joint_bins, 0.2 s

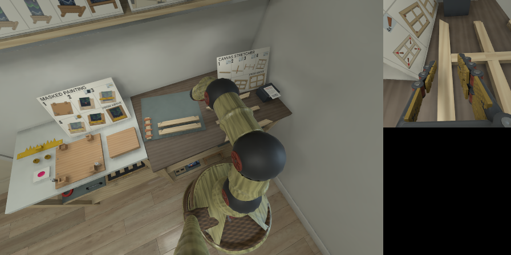R joints -2 18 72 53 107 -58 136, 647 -208 78, 14 -81 -57, -99 -17 0, 43. Torso joints 259. Base. Camera 41 175 912, 46 -10 -88, -22 -98 0

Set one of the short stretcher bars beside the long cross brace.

114 119 126 138 151 126 126 90 128 128 128 128
